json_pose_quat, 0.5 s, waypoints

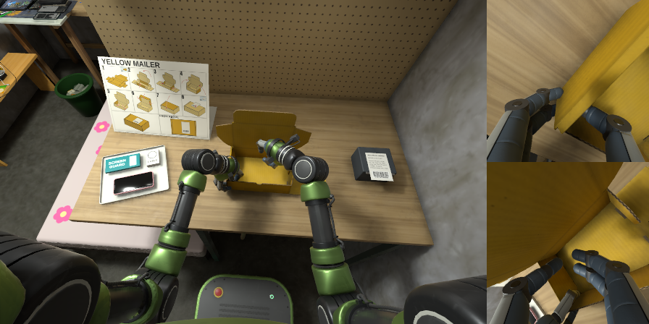R 560 -37 126, 47 28 -84, -51 -69 -51, 14, tips 0 -16 145, 12 14 146, -12 15 147. L 482 81 31, 1 -7 -100, 54 -84 7, 6, tips 0 11 143, 12 -15 146, -12 -10 144. Base. Camera 100 5 829, 51 4 -86, 7 -100 0
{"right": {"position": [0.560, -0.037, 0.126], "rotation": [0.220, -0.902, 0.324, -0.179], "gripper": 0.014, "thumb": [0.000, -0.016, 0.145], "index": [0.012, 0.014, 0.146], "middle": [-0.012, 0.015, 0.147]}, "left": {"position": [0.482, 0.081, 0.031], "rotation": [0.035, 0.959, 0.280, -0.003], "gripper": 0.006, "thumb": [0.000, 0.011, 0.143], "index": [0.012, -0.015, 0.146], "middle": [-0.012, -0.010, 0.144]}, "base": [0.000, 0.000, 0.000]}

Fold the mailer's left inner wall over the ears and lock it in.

{"right": {"position": [0.579, 0.085, 0.119], "rotation": [0.366, -0.882, 0.272, -0.117], "thumb": [0.000, -0.017, 0.146]}, "left": {"position": [0.483, 0.081, 0.030], "rotation": [0.036, 0.959, 0.281, -0.002], "gripper": 0.000, "thumb": [0.000, 0.000, 0.138], "index": [0.012, 0.002, 0.139], "middle": [-0.012, -0.004, 0.142]}}
